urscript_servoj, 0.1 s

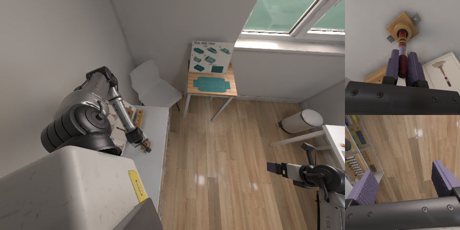R joints 59 32 -59 84 -115 90 -9, 606 -191 397, 9 15 -98, 78 -63 -2, 94. L joints 19 67 -104 126 7 -58 -172, 88 307 144, 0 0 -100, -99 -11 0, 16. Torso joints 708. Base. Head 60 65. Camera 190 52 955, 21 36 -91, 87 -50 0
servoj([1.0272, 0.5659, -1.0228, 1.4668, -2.0041, 1.5660, -0.1506]) # right
rq_move(0) # right
servoj([0.3334, 1.1635, -1.8139, 2.1910, 0.1251, -1.0061, -3.0041]) # left
rq_move(213) # left
set_torso([0.708])
set_base([0.000, 0.000, 0.0000])
set_head([1.0463, 1.1363])

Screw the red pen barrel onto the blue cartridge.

servoj([0.5967, 1.1111, -2.1367, 2.1871, 0.0880, -0.9912, -3.0062]) # left
rq_move(183) # left
set_base([0.000, 0.000, 0.0002])
